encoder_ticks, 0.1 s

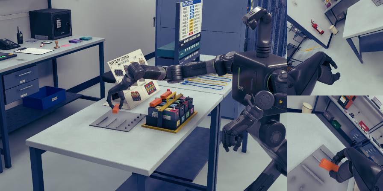R joints 70 38 -54 76 35 -85 57, 637 -327 88, 1 0 -100, 86 -51 1, 20, tips 15 25 124, 24 59 125, 6 61 125, -10 41 57, -22 41 51. L joints 72 97 -67 130 78 -58 28, 366 371 128, 0 0 -100, -99 17 0, 6, tips 16 -32 124, 16 -62 126, 6 -43 74, -10 -40 66, -22 -39 59. Torso joints 301. Base. Camera 1124 1567 792, -30 -90 -31, -95 32 0
2839,2483,1431,2913,2449,1080,2693,20,15,25,124,24,59,125,6,61,125,-10,41,57,-22,41,51,2871,3154,1288,3522,2936,1391,2366,6,16,-32,124,16,-62,126,6,-43,74,-10,-40,66,-22,-39,59,301,0,0,2048

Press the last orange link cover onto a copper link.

2817,2561,1463,3030,2553,1112,2552,5,18,47,118,22,49,122,5,51,121,-10,42,57,-21,41,51,2871,3154,1288,3522,2935,1391,2366,6,15,-32,124,16,-62,126,6,-43,74,-10,-40,66,-21,-39,59,301,0,0,2048
